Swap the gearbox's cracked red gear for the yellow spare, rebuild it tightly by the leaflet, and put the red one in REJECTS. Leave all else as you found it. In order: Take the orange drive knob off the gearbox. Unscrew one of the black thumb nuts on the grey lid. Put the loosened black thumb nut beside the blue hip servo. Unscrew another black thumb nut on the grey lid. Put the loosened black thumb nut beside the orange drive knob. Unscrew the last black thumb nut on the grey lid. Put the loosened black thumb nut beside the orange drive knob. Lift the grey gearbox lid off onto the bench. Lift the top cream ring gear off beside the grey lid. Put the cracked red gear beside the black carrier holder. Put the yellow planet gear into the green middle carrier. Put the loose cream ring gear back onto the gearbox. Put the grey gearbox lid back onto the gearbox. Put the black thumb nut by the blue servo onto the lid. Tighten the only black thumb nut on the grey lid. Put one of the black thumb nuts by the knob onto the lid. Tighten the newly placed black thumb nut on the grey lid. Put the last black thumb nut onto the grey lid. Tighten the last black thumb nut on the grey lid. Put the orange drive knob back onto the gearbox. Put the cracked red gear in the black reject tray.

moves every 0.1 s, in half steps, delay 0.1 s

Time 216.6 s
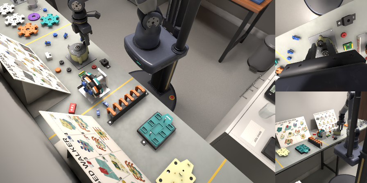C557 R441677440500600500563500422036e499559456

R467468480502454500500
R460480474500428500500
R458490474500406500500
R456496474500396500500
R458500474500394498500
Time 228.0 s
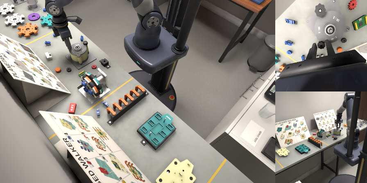C557 R419681435500600500549500413032e481567451

R500498500500458500500
R500498500500418500500
R500498502500400500500
R500500502500396500500
R502500502500396500500
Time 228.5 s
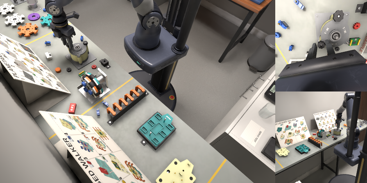C557 R419680435500600500590500457032e481567451

R502498500500396500500
R500498500498398500500
R500500502500398500500
R500500502500398500500
R502498500500396500500
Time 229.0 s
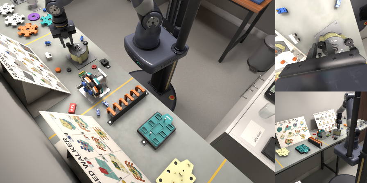C557 R419681435500600500586500551032e481567451

R502498502500398500500
R502500502500398500500
R500500500500398498500
R500498500500398498500
R500498502500398500500
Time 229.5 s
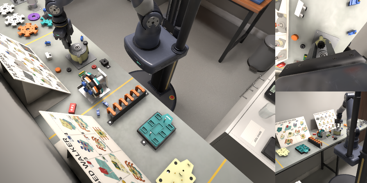C557 R419680435500600500505500600032e481567451

R500498502500398502500
R500500500500398500500
R502500500500398500500
R502500500500398500500
R500498502500398500500
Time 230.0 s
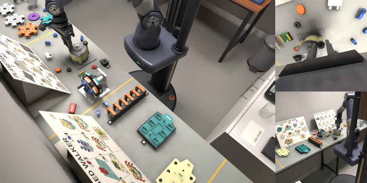C557 R419680435500600500420500560032e481567451

R500498502500398500500
R500498502500398500500
R502498500500398500500
R502500500500398500500
R500500500500398500500
